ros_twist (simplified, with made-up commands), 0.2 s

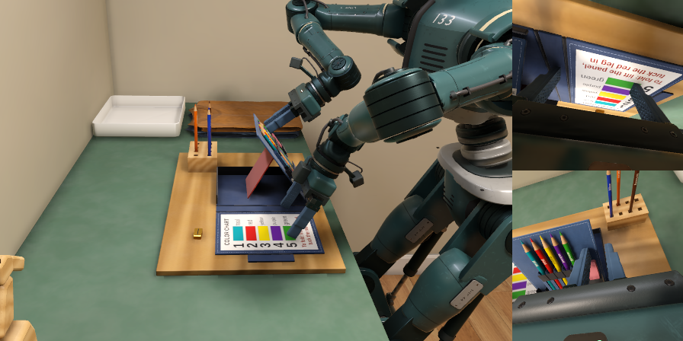R 429 -91 148, 79 -1 -61, -1 -100 0, 24. L 403 135 31, 48 0 -87, 0 100 0, 109. Base. Camera 546 1025 545, -7 -91 -42, -100 6 3

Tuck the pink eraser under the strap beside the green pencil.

right_twist: {linear: {x: -0.018, y: -0.003, z: -0.032}, angular: {x: 0.00, y: 0.00, z: 0.00}}
right_gripper: {position: 0.024}
left_twist: {linear: {x: 0.000, y: 0.000, z: 0.000}, angular: {x: 0.00, y: 0.00, z: 0.00}}
left_gripper: {position: 0.110}
cmd_vel: {linear: {x: 0.000, y: 0.000}, angular: {z: 0.00}}
